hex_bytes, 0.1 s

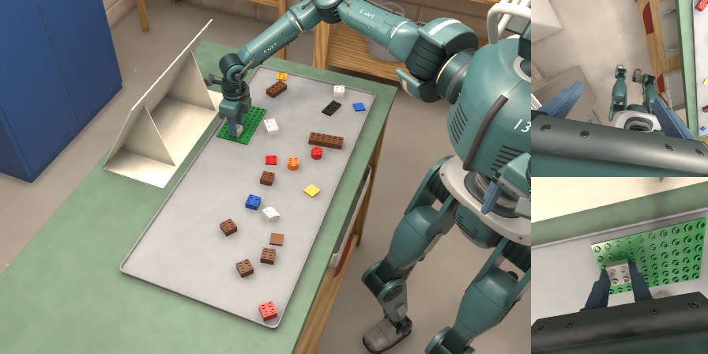R -88 1057 1156, -1 100 0, 36 0 93, 30. L 397 685 508, 0 100 0, -56 0 83, 110. Base. Camera 1089, 0 74 67, 100 0 0

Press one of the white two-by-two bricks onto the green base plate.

8067FF7DA7FA807800962800800800800800800000800800800
